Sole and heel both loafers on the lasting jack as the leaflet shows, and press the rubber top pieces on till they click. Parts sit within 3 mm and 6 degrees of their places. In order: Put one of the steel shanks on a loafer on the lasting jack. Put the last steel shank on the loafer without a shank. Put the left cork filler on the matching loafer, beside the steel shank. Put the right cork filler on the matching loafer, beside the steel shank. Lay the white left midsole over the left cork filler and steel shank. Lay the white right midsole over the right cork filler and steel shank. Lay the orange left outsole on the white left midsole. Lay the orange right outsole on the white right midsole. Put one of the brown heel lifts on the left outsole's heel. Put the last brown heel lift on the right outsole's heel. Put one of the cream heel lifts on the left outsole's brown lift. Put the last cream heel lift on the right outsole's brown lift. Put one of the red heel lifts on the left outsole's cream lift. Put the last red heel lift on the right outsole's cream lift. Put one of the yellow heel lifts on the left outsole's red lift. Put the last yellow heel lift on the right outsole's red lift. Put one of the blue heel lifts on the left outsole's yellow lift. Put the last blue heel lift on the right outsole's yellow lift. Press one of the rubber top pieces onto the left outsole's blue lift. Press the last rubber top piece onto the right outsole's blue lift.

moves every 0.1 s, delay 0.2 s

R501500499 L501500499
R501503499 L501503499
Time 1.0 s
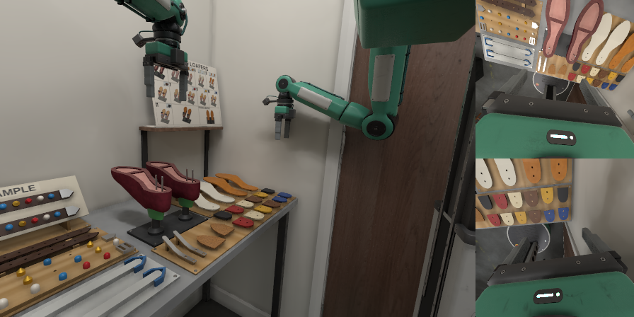C509 R548521492500600500548500588110e622499448 L451490412501600500547500588110e444442319

R501509499e500509500 L501509499e500509500
R501514499e499515501 L501514499e500515500
R500513500e499515501 L500513499e500514500
R500507500e499508501 L500507499
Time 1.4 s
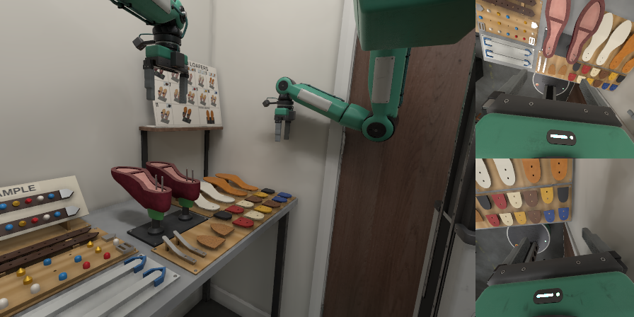C509 R548524492500600500548500588110e622502448 L451494412501600500547500588110e444445319

L501502499
hold
hold
hold
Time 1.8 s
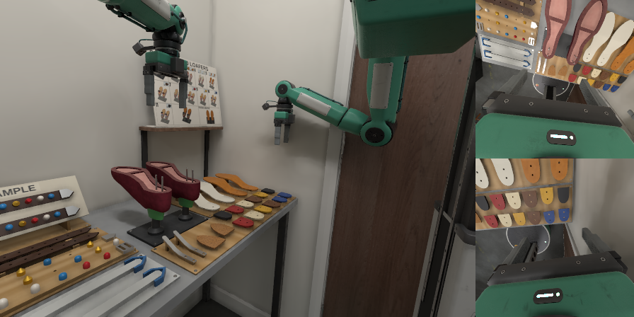C509 R548526492500600500548500588110e622504448 L451495412501600500547500588110e444447319

L512508480500495500500
L524514461500490500500
L528516453500489500500
L529515453500489500500
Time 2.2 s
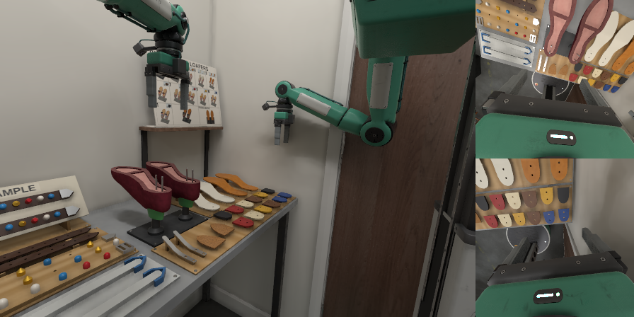C509 R548526493500600499548500588110e622504448 L456498404500600500541500591110e445450311

L529516455500488500500
L528516456500488500500
L528516455500489499500
L528516454500489499500
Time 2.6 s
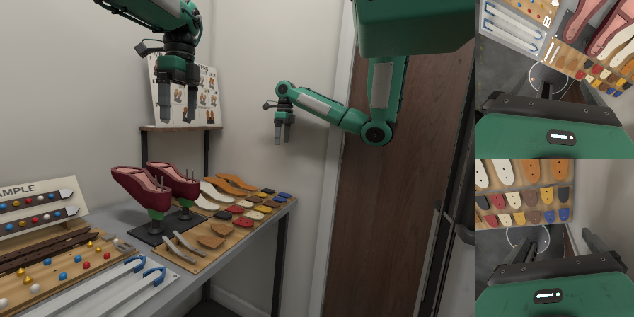C509 R548526493500600500548500588110e622504448 L467505384500600501524500597110e448454292

L528516454500489500500
L528516455499489500500
L528516456499489500500
L526515459500489500500
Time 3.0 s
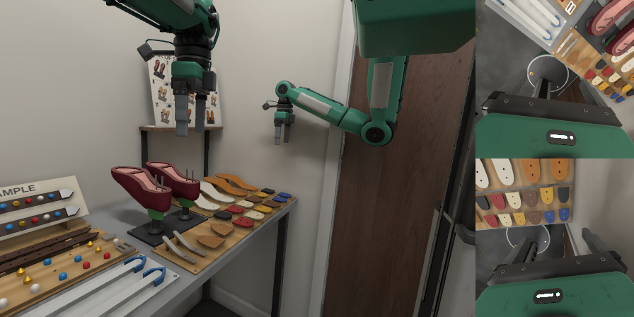C509 R548526492500600500548500588110e622504448 L477511366500600501509499600110e452456278

L516509474
L506503491500498499500
hold
hold
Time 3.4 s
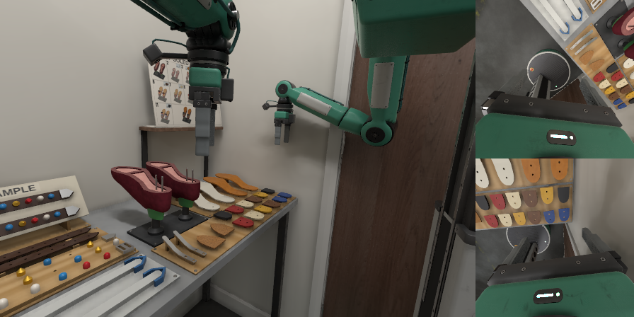C509 R548526492500600500548500588110e622504448 L485515352500600501497499600110e459456262

hold
hold
L502501499
L502502499
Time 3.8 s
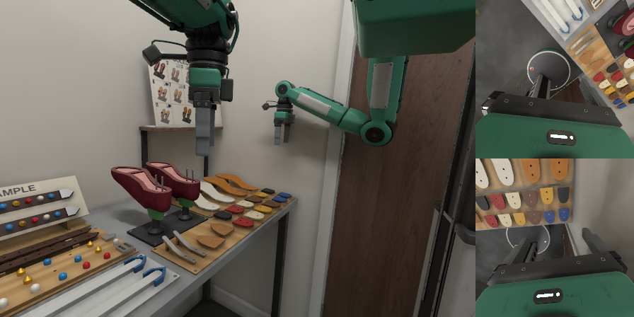C509 R548526492500600500548500588110e622504448 L485515352501600501497499600110e459456262

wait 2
L501500499
hold
B501503499
B505512496
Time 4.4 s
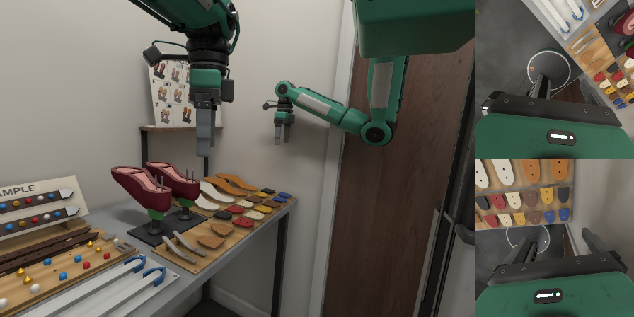C509 R548526492500600500548500588110e622504448 L485515352501600501497499600110e459456262

B511524492
L498502497500500500500 B516536489
B519545487
B522552484
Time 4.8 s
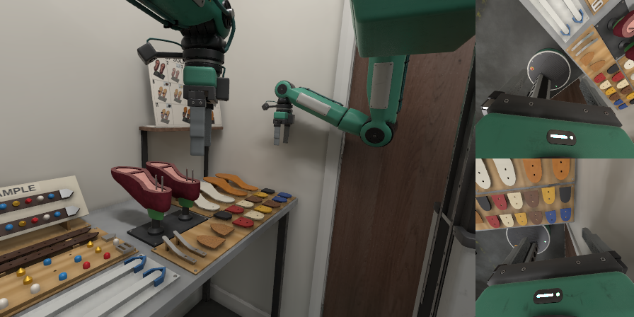C509 R546526490500600499549501587110e618504444 L482515350500600500498500600110e453456260

B524554483
B524554483
B522550484
B519544486
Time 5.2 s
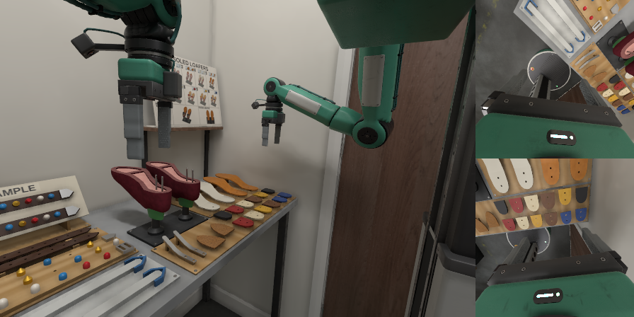C509 R531526474500600500554500584110e599504424 L459515338500600500503500600110e424456250

B516535489
B510523493
B505511497
hold
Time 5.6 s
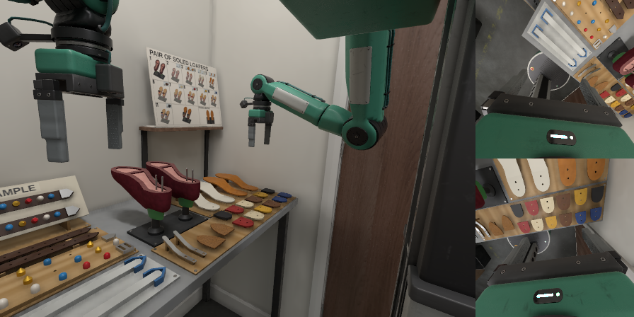C509 R519526464500600500557500582110e588504413 L443516331501600500507499600110e407456245

hold
hold
hold
hold
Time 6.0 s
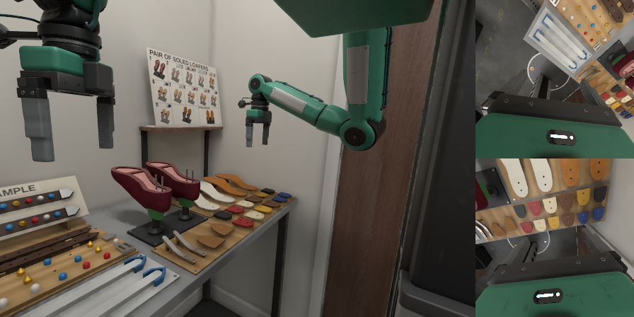C509 R520526464500600500557500582110e588504413 L442515332500600500508500600110e406456245

hold
hold
hold
R498501498
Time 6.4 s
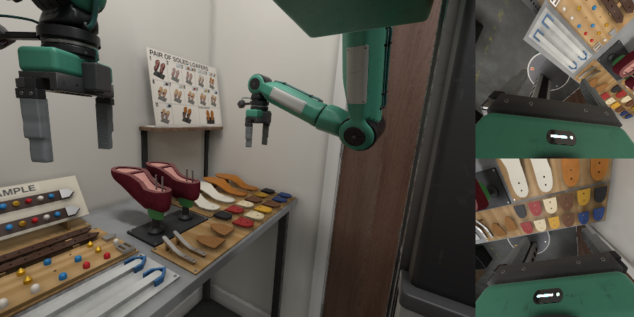C509 R519526464500600500557500582110e588504413 L442516331501600500507500600110e406456245

R492502493e497500501
R482504485e495500503
R473506477e492501505
R466508469e488501507
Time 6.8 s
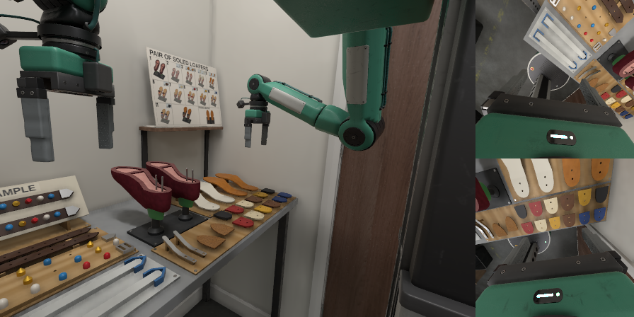C509 R516527462500600500557500582110e586504413 L442515331501600500507500600110e406456245

R462509461e486501507
R462509455e485501508
R465509452e486500508
R470509451e486500507
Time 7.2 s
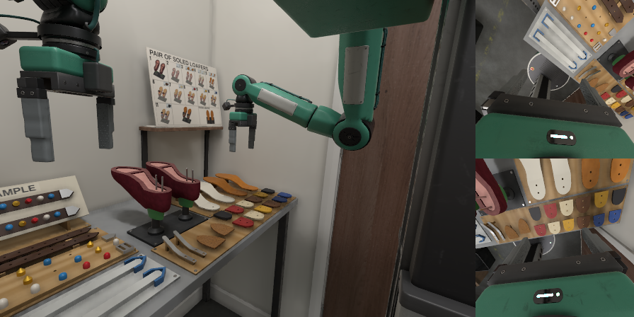C509 R500530448500600500557500582110e581505417 L442516331501600500507500600110e406456245

R477509453e487500506
R483508459e490500506
R488506468e492499505
R494504479500500500500e495499503
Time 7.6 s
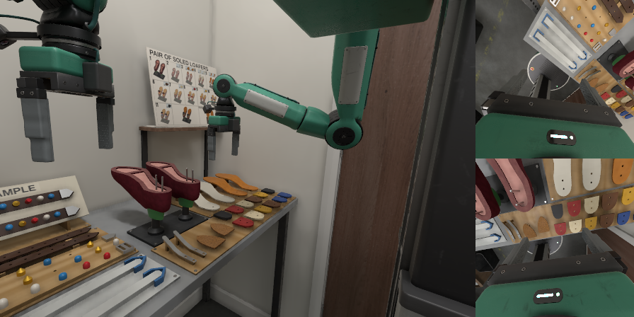C509 R487534428500600500557500582110e575505420 L442516331501600500508500600110e406457245

R498502489e497500501
hold
R501501499
hold
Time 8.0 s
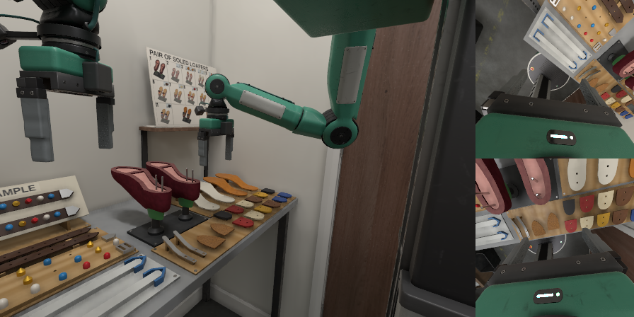C509 R484535420500600500557499582110e573505421 L442516331501600500507500600110e406456245

hold
hold
hold
R502501499
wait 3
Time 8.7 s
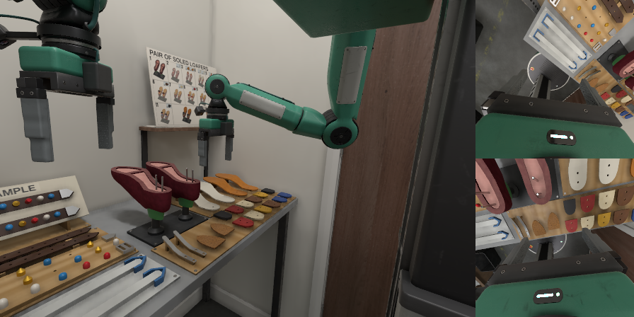C509 R484535420500600500557500582110e574505420 L442516331501600500507500600110e406456245

R496501485500500500460
R492504470500500500460
R489513462500499500460
R489524460500499500460
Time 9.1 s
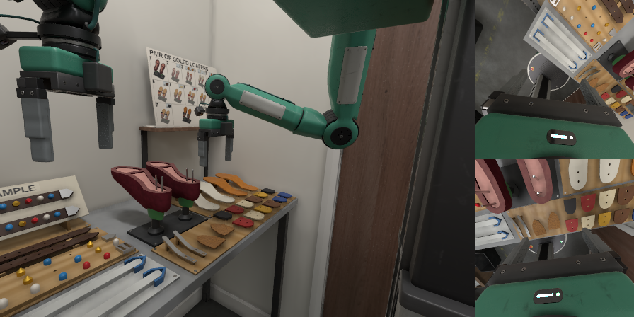C509 R483535416500600500557500582089e571506417 L442515331501600500507500600110e406456245

R490533463500500501460
R491538466
R491539467
R491540467
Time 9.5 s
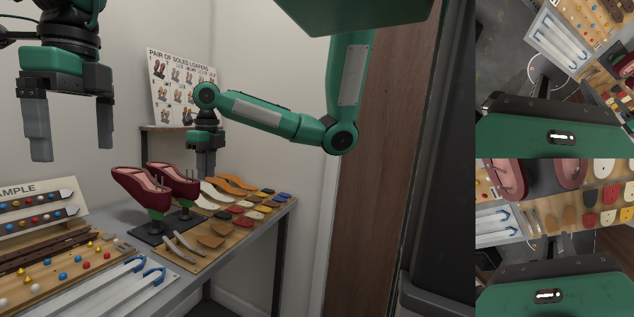C509 R478547400500600500557500582019e568510407 L442516331501600500507500600110e406456245

R491540467
R491538468
R492534472
R494529477
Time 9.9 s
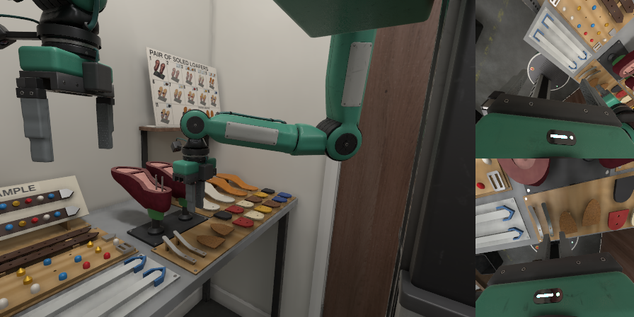C509 R473564385500600500557500582019e564512398 L442516331501600500507500600110e406456245

R496520484
R498513490
R500506495
R501502498
